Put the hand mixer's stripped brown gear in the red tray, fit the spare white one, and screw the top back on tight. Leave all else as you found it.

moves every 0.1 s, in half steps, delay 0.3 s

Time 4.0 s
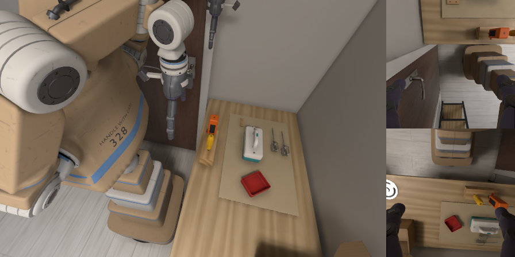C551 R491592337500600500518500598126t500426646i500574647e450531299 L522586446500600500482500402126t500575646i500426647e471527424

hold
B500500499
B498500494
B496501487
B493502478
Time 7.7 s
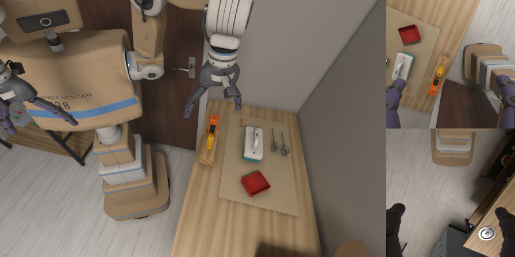C551 R403592324500600500598500521126t500426646i500574647e353531348 L516586336500600500402500479126t500575646i500426647e476527376

L509556547502448513500t500489500i500511500e482498497
L512574564504432516500t500492500i500511500e493502489
L513584573504422516500t500493500i500511500e508512475
L515588576503418518500
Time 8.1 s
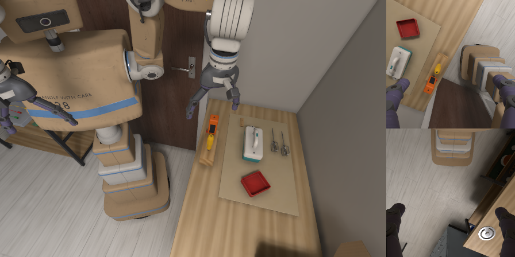C551 R403592324500600500598500521126t500426646i500574647e353531348 L516590339497600501405497468116t500567646i500434647e474527375

L515588576503416518500t500494500i500504500
L513590579501414517500t500499500
L513588581497414516500t500497501i500511500
L512584579495416515500t500499500i500502500
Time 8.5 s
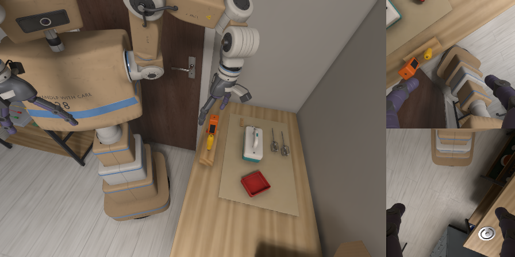C551 R403592324500600500598500521126t500426646i500574647e353531348 L519608354484599497439487422094t500557646i500447647e475529372

L512582579492416514500t500498500
L512582577488418513500t500498499
L510582578486416512500e598546561
L510580578484416510500e601566560
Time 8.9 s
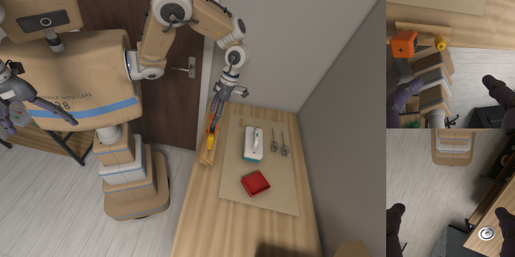C551 R403591324500600500598500521126t500426646i500574647e352531347 L522626369477596483494482402086t500555647i500452647e490533375

L511578581483414507500e598578578
L510576576483416507500e588592588
L506574569486426506500e571596591
L504568556488440505500
